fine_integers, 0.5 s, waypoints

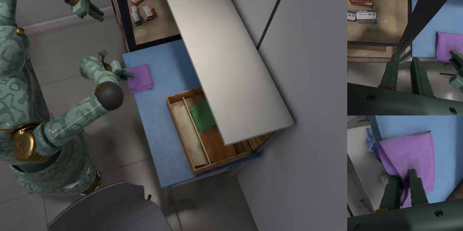R 558 -11 24, 68 -8 -73, 72 -9 69, 15. L 546 208 202, 55 -24 -80, -34 -94 5, 19. Base. Camera 437 -703 1144, 18 35 -92, 89 -45 0
55849,-1059,2419,18673,16525,6606,1488,54574,20781,20200,28012,-4631,9182,1901,0,0,0

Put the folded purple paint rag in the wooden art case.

54855,-933,1558,18659,16517,6612,645,54551,20771,20158,27998,-4670,9191,1901,-21,0,2
